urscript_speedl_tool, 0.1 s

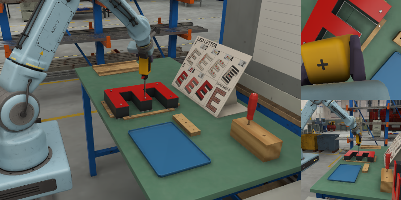R 1 379 1220, 22 80 56, 93 0 -37, 41. Base. Camera 622, 0 42 91, 100 -1 0

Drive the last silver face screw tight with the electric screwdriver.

speedl(in_tool([-0.006, -0.002, 0.006, 0.00, 0.00, 0.00]), a=5)
rq_move(142)
set_base([0.000, 0.000, 0.00])
